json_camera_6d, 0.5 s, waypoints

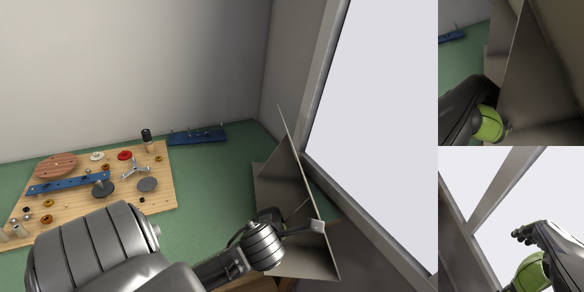R 428 175 118, 0 79 61, 67 -46 59, 96, tips 15 -12 123, 21 106 124, 4 106 125, -13 107 122, -28 104 102. L 175 238 576, 48 66 58, 7 63 -77, 0, tips -1 -37 122, 20 -47 122, 4 -48 124, -12 -51 122, -25 -55 109. Base. Head 52 38. Camera 595, -1 -79 -61
{"right": {"position": [0.428, 0.175, 0.118], "rotation": [-0.747, -0.407, 0.526, 0.665, -0.457, 0.590], "gripper": 0.096, "thumb": [0.015, -0.012, 0.123], "index": [0.021, 0.106, 0.124], "middle": [0.004, 0.106, 0.125], "ring": [-0.013, 0.107, 0.122], "little": [-0.028, 0.104, 0.102]}, "left": {"position": [0.175, 0.238, 0.576], "rotation": [0.876, -0.410, -0.253, 0.071, 0.629, -0.774], "gripper": 0.000, "thumb": [-0.001, -0.037, 0.122], "index": [0.020, -0.047, 0.122], "middle": [0.004, -0.048, 0.124], "ring": [-0.012, -0.051, 0.122], "little": [-0.025, -0.055, 0.109]}, "base": [0.000, 0.000, 0.000], "head": [0.908, 0.663]}

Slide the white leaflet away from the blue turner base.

{"right": {"position": [0.421, 0.169, 0.123], "rotation": [-0.748, -0.397, 0.532, 0.663, -0.458, 0.592], "gripper": 0.096, "thumb": [0.015, -0.012, 0.123], "index": [0.021, 0.106, 0.124], "middle": [0.004, 0.106, 0.125], "ring": [-0.013, 0.107, 0.122], "little": [-0.028, 0.104, 0.102]}, "left": {"position": [0.170, 0.235, 0.580], "rotation": [0.873, -0.406, -0.269, 0.054, 0.629, -0.775], "gripper": 0.000, "thumb": [0.010, -0.075, 0.104], "index": [0.019, -0.026, 0.109], "middle": [0.006, -0.036, 0.116], "ring": [-0.012, -0.048, 0.121], "little": [-0.027, -0.055, 0.109]}, "base": [0.000, 0.003, 0.001], "head": [0.907, 0.663]}
